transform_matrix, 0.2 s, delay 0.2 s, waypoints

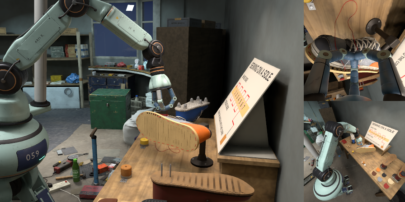R 503 282 205, 26 -15 -95, 90 -32 30, 0, tips 0 -7 132, 7 4 132, -5 3 133. Base. Camera 875 -725 505, -38 89 -23, 92 39 0
matrix: 0.352 0.898 0.263 0.503 0.935 -0.324 -0.146 0.282 -0.046 0.297 -0.954 0.205; gripper: 0.000; thumb: 0.000 -0.007 0.132; index: 0.007 0.004 0.132; middle: -0.005 0.003 0.133
base: 0.000 0.000 0.000

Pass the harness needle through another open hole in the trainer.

matrix: 0.352 0.898 0.263 0.495 0.935 -0.324 -0.146 0.262 -0.046 0.297 -0.954 0.205; gripper: 0.001; thumb: 0.000 -0.004 0.130; index: 0.002 0.001 0.129; middle: 0.000 0.000 0.129
